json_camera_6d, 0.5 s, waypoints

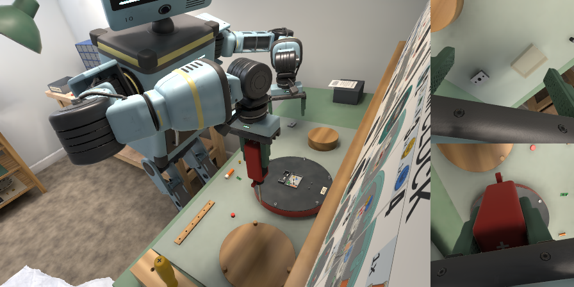R 100 37 622, 16 81 56, -77 -26 59, 42. L 283 -118 1001, 18 81 56, -97 7 22, 110. Base. Camera 651, -18 -80 -57
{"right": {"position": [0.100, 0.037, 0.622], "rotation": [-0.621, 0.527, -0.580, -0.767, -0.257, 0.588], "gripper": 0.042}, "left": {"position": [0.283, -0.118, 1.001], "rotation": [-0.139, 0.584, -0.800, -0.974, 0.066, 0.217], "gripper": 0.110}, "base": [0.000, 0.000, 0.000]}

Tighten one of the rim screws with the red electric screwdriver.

{"right": {"position": [0.146, 0.026, 0.643], "rotation": [-0.622, 0.527, -0.579, -0.765, -0.253, 0.592], "gripper": 0.032}, "left": {"position": [0.283, -0.118, 1.001], "rotation": [-0.139, 0.583, -0.800, -0.974, 0.066, 0.217], "gripper": 0.110}, "base": [0.000, 0.000, 0.000]}
